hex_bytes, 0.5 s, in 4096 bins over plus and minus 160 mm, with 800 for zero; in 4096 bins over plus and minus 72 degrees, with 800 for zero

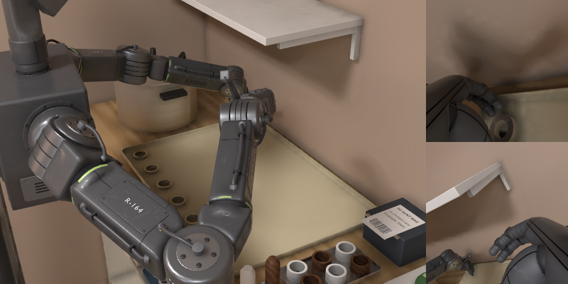R 48 491 1060, -41 34 84, 90 1 44, 35, tips 13 15 104, 20 63 105, 6 63 105, -8 34 55, -18 33 50. L 84 816 1593, 0 100 0, -39 0 -92, 49, tips 13 -8 105, 20 -70 106, 5 -70 105, -8 -34 55, -18 -33 50. Base. Camera 832, -2 49 87, 100 3 0

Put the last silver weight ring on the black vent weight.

8008008008008008008F88008008008008008008008008008008008008008008007FD7FA8098008008008DA7FF7AB7FA80186380180086C800800800800800800800800800800
